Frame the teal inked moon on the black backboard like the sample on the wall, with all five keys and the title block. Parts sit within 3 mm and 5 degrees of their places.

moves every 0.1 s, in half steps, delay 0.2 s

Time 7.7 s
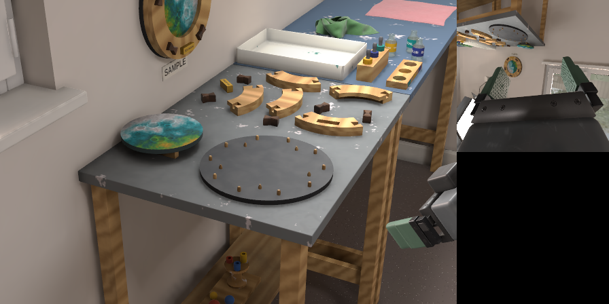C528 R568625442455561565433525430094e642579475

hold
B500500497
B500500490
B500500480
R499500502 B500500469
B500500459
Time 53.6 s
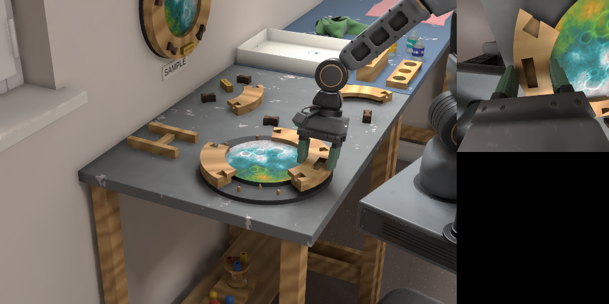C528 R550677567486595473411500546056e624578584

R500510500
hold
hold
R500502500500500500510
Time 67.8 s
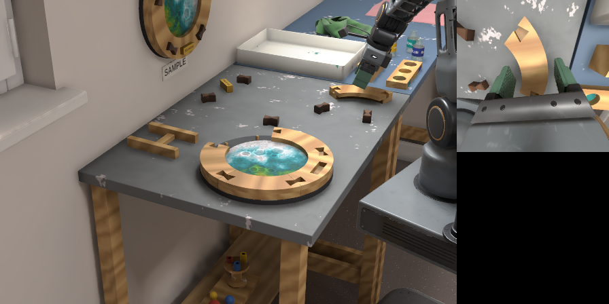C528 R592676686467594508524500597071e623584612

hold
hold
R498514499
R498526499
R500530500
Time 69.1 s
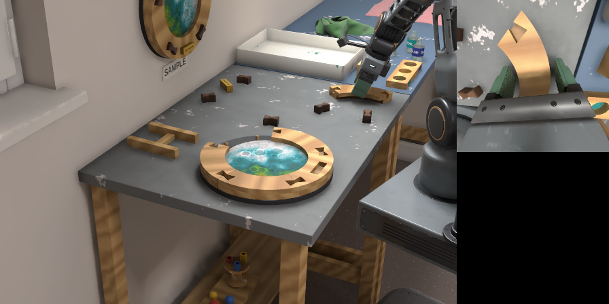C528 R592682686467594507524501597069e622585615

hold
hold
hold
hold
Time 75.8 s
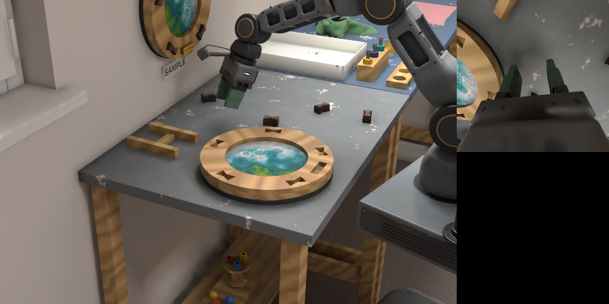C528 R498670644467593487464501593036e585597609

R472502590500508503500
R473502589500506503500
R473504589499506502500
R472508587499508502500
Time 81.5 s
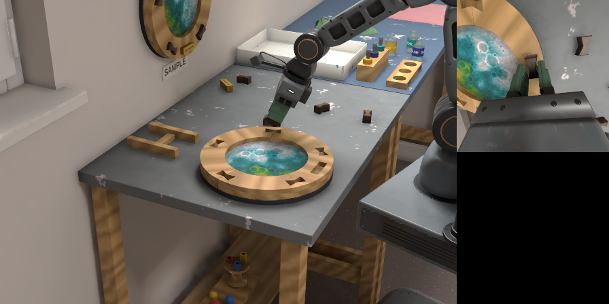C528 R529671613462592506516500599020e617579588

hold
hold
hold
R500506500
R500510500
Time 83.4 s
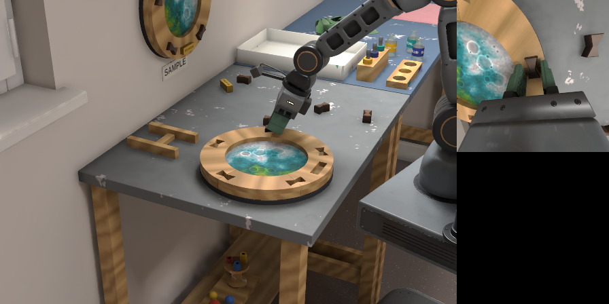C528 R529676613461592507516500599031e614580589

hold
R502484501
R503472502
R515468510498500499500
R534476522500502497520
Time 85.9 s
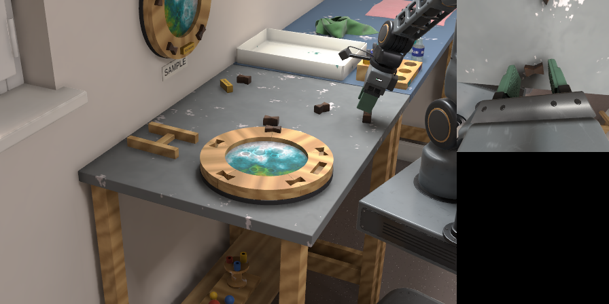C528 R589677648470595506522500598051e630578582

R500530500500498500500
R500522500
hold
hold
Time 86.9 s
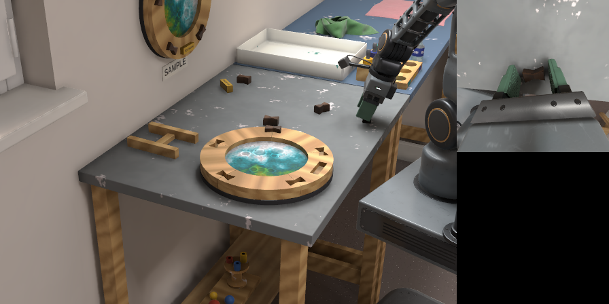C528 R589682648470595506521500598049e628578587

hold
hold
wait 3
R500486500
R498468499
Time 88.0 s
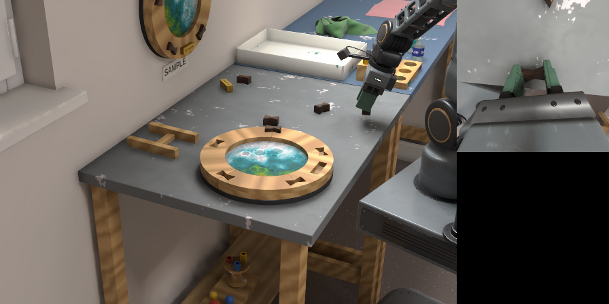C528 R585671645470595506518500598037e631578579

R429474406499482502500
R429488393499480502500
R430496386499482502500
R431500384497482500500
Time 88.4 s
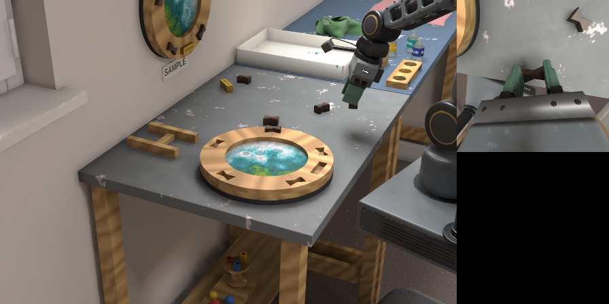C528 R572666629470595503508499600037e640580573

R434502384497480500500
R437504384499480502500
R445506385499482502500
R456510391499484502500
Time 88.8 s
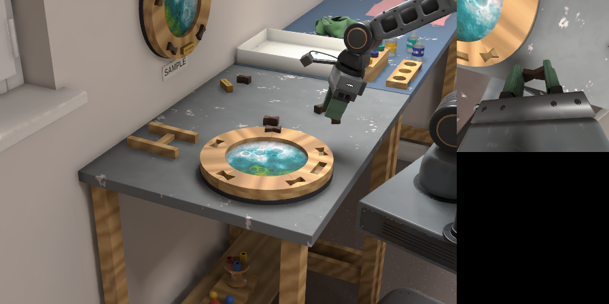C528 R559666605470595499495499600037e645580578

R472516416497486500500
R485520442497490500500
R495522471
R499524489
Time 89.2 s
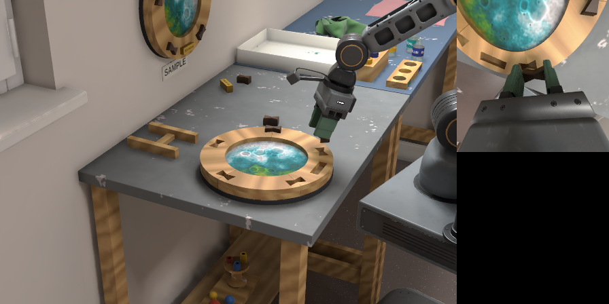C528 R552668588470595496485500599037e641579583

R500516500
R499508502
R500502500
hold
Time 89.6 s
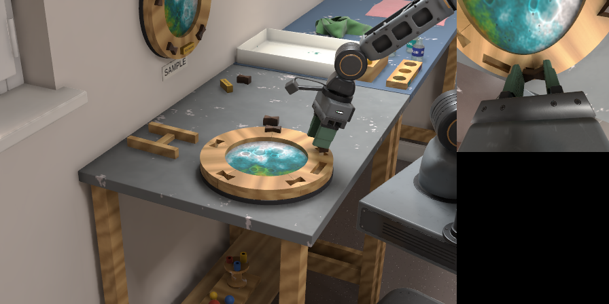C528 R552672587470595495485500599037e639579583

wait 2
R500506500
R500510500501500498500
R500512500
R500512500
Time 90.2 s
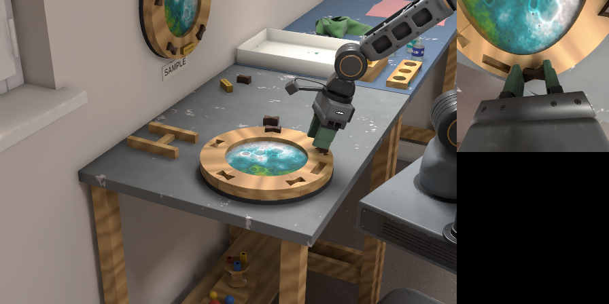C528 R552673586470595496485500599037e638579584

R502516501
R502518501
hold
R500504500
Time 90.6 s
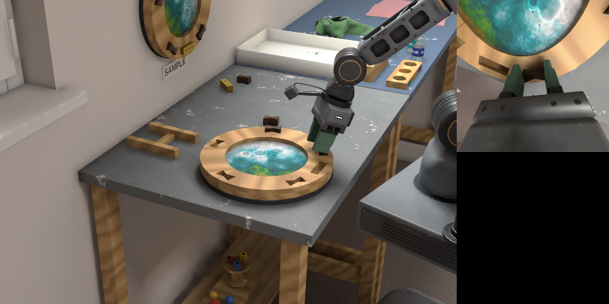C528 R552676586471596496485500599037e635579584

hold
hold
R500502500500500500511
R500500500
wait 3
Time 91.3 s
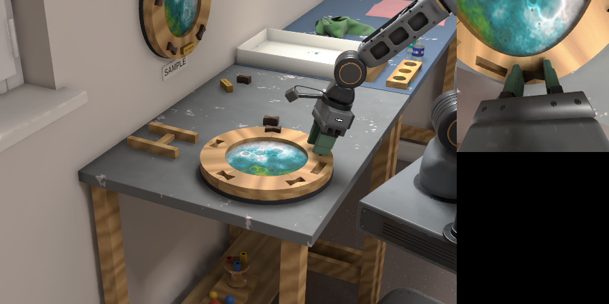C528 R552676586470595496485500599042e636579584

hold
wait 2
R500486500
R500472503
R502468520500508500500
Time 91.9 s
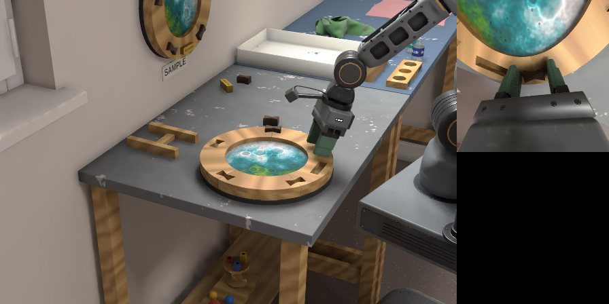C528 R552676586470595496485500599048e636579584

R504476544500518500504
R508484580500530500500
R511488608500540500500
R513492625502548501500
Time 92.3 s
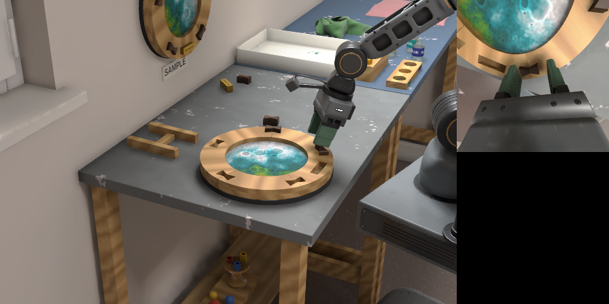C528 R553670595470595499496500600048e640579582

R514496631502552501500
R516500635502552501500
R517502636502552501500
R517502636502552501500
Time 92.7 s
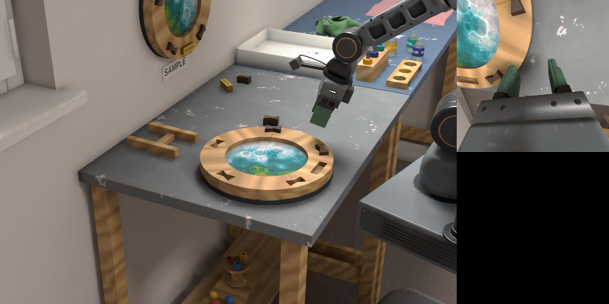C528 R556669621471595509531500595052e635579581

R517504636502554501500
R517508630502552501500
R516512622503548500500
R511520596501538498500
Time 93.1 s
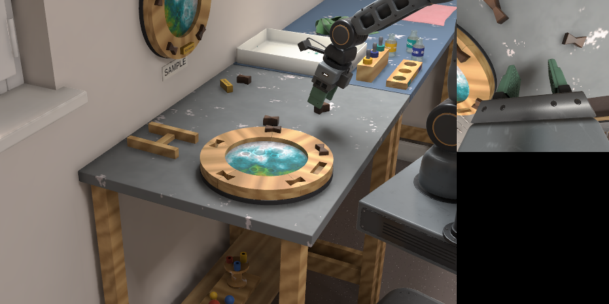C528 R559670645474595518560501580052e625578588

R508526565501524498500
R504528534502512501500
R501526511
R500518500
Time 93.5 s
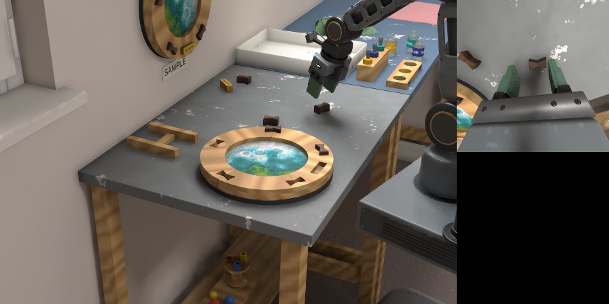C528 R562674663480595524577500564052e618580597

R498508499501500498500
hold
hold
hold
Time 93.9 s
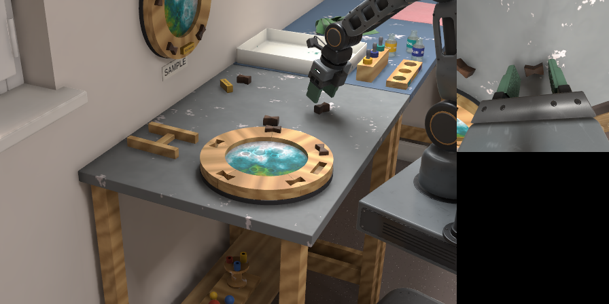C528 R562677663480595525577500563052e617580598

R500514500500502500500
R497526500
R497530500
R500524500
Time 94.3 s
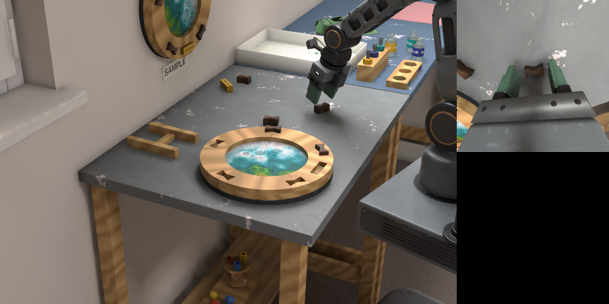C528 R561680663480595525578500563052e616581599

hold
hold
R500500500
R500500500500500500474
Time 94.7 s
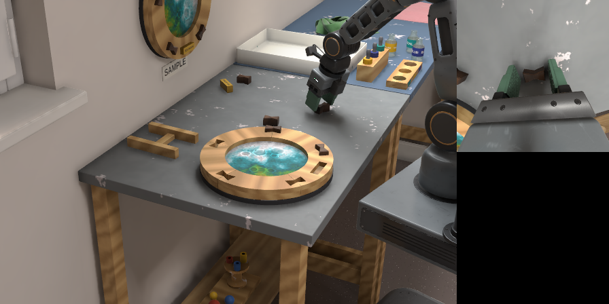C528 R562683663480595525578500563052e614581601

hold
R500500500
hold
hold
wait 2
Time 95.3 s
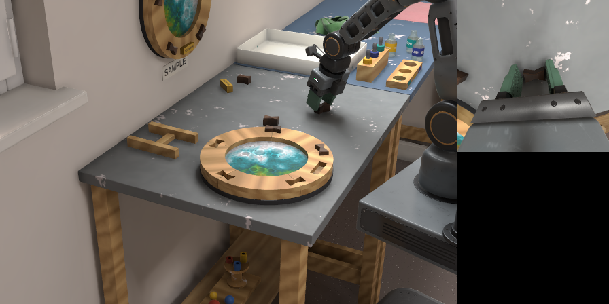C528 R562683663480595525578500563037e614581601

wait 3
R500486500
R500470497
R496452482
R491442460500502500500
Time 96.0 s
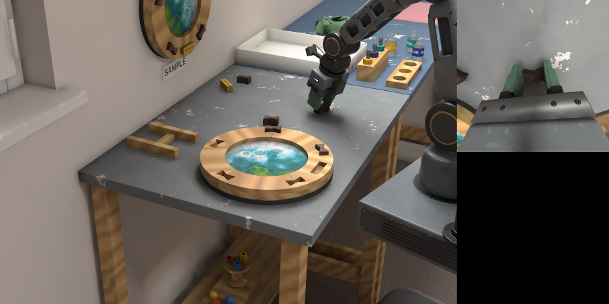C528 R562680663480595525578500563037e616581599

R483444428500504500500
R477456403500506500500
R472470386500506500500
R473478379497506500500
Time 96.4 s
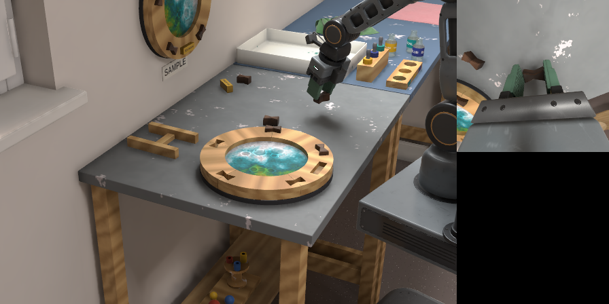C528 R558669650481595526580499561037e623579589

R473488376497506500500
R473494379497506500500
R471498378498506499500
R471500378498506499500
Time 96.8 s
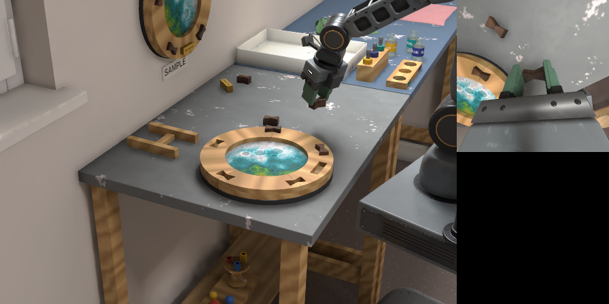C528 R553666628482595527582499557037e631578583

R471502378499506502500
R471502378499508502500
R471502378498508499500
R471504378498506499500
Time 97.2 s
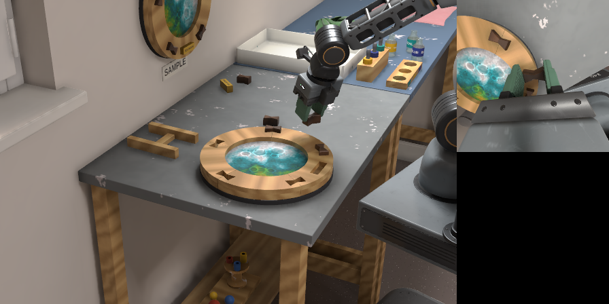C528 R547665601483594529585499552037e630578584

R471506375497506500500
R473508376497506500500
R472510381498506499500
R474512388498506499500
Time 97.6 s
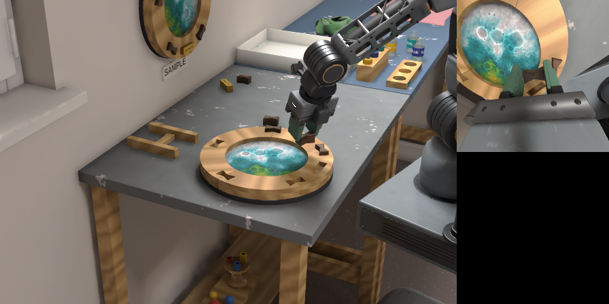C528 R542666579485594529587499549037e620579582

R479514410
R486516440499502502500
R492520471
R497522490
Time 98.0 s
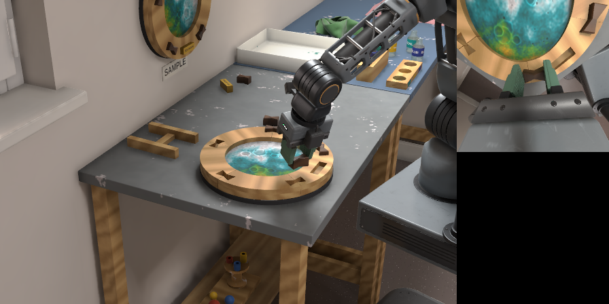C528 R537668558486594530589499545037e611581575

R500518500498500499500
hold
R500504500
hold
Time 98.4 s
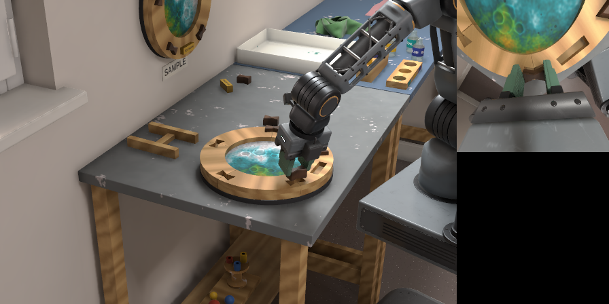C528 R536672556486595529589499545037e609581574

hold
hold
R500504500
R499508502
R499512502500502500500
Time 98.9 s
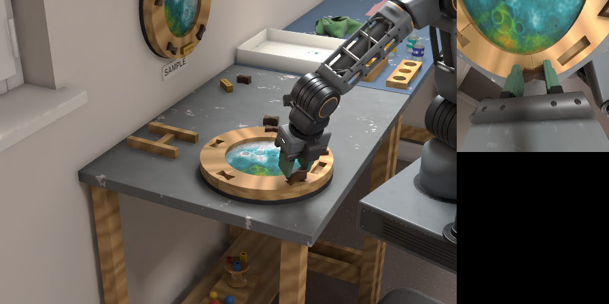C528 R536672556486595529589499545037e609582574

R500512500
R500516500
R500518500
R500512500
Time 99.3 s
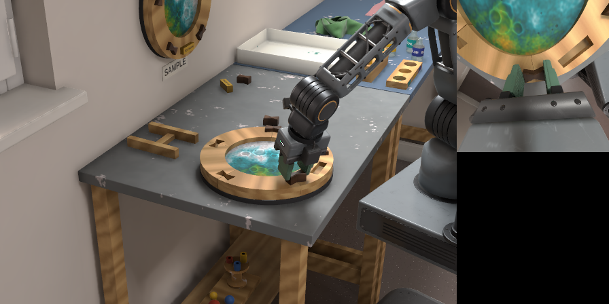C528 R536674556486595529589499545037e607582573

hold
hold
R500502500500500500511
R500500500
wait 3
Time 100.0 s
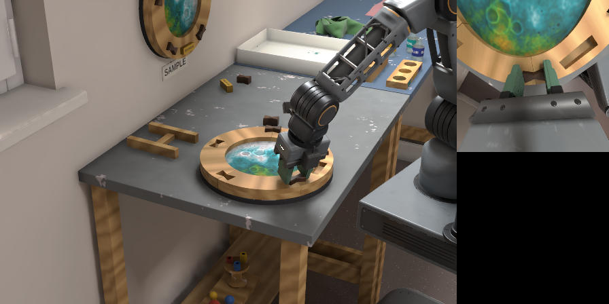C528 R536676556486595530590499545037e607582573

hold
hold
hold
R500484500
R500472503
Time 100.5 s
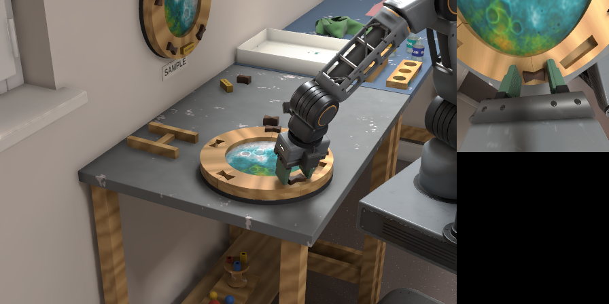C528 R536676556486595529589499545048e607582573

R496470518
R489476537500500500484
R481482566
R476484591502502501500
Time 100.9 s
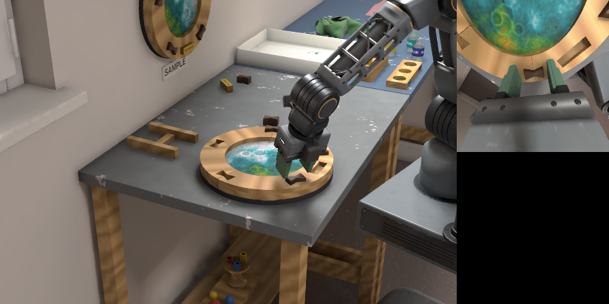C528 R535671560486595529589499545048e609581575

R473488606
R470490612504502501500
R469492613
R469492613
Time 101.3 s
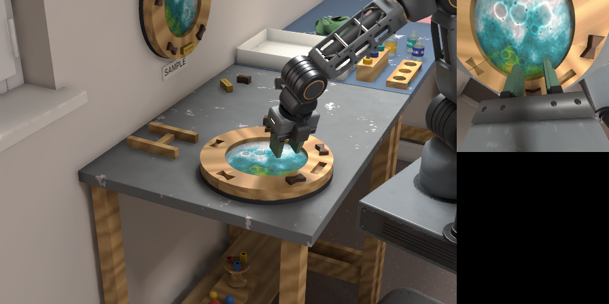C528 R531668577486594530590499544032e610581580

R470494612503500502500
R470496612503502502500
R469498613503502502500
R469500613504502501500
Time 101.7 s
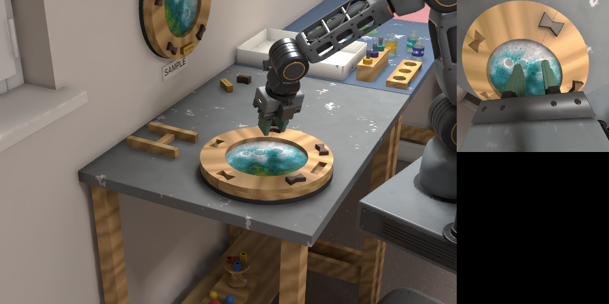C528 R525667600486594531590499543032e607581585

R469500613
R469500613503502502500
R469500613503502502500
R468500612
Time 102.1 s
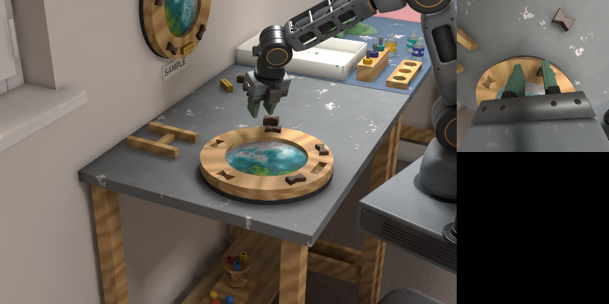C528 R518667626486593533591499542032e600584591

R466500614504500501500
R469502613504502501500
R470502612503502502500
R469504613503502502500
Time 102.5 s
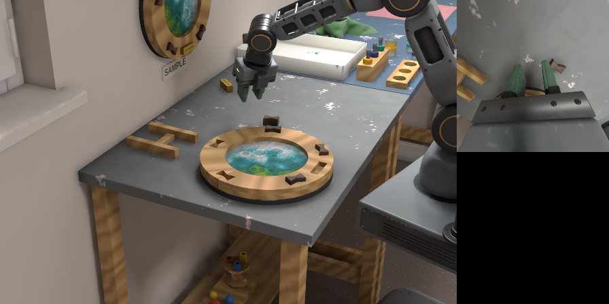C528 R512667650485593535591499541032e591590601

R469506613
R468508612504500501500
R468510612
R468512612503502502500
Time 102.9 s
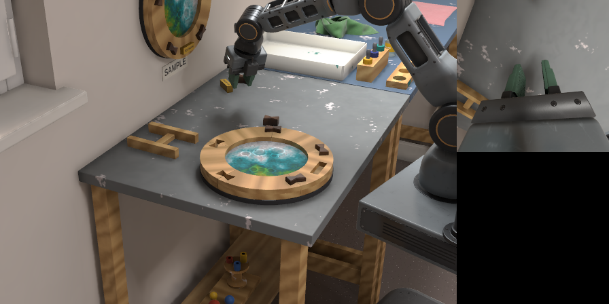C528 R507668670485592536592499540032e583599612

R469514610503502502500
R471516602
R477522581
R483526553502502501500
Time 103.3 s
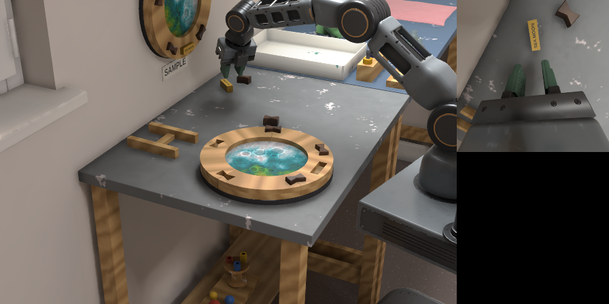C528 R500670695485591537592499539032e575617625

R492526527
R497524508502500501500
R499516502
R498508499
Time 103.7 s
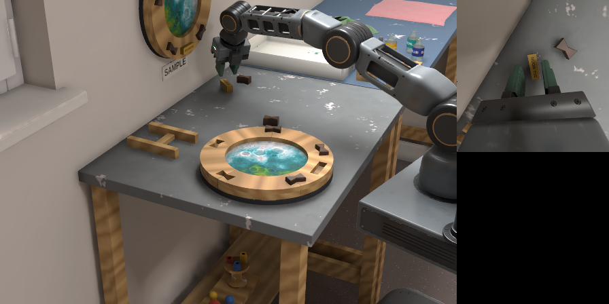C528 R498675703485591538592500539032e572629630

hold
hold
hold
hold
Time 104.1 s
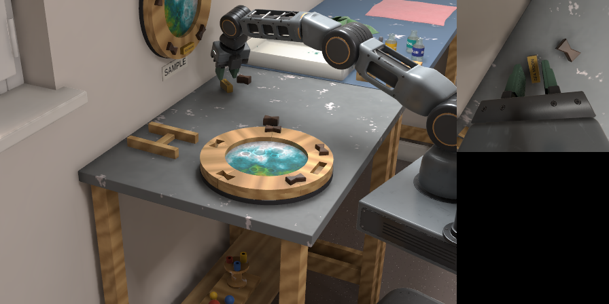C528 R498677703484591538592500539032e572629630

R500512500
R500526500
R500530500
R500522500
hold
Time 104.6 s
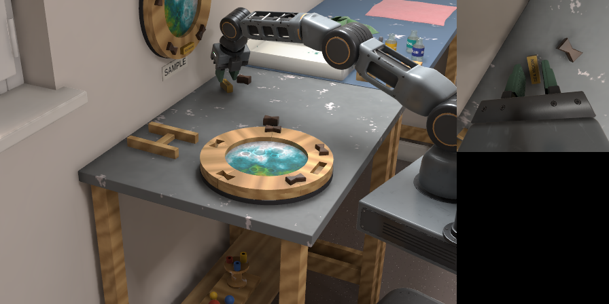C528 R498681703484591538592500539032e571629630

R500504500
hold
R500500500500500500468
hold
hold
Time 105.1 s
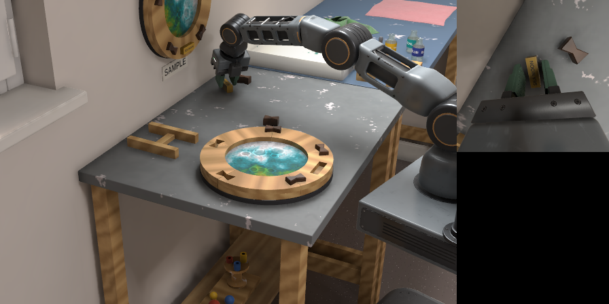C528 R498682702484591538592500539032e571629630

hold
hold
hold
hold
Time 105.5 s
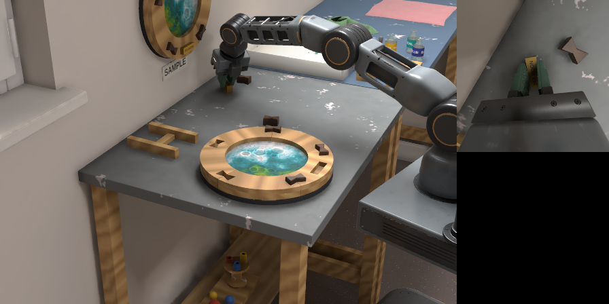C528 R498682702484591538592500539017e571629630

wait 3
R500486500
R501470498
R508452483500502500500
R516446464500506500500
R526446434500512500500
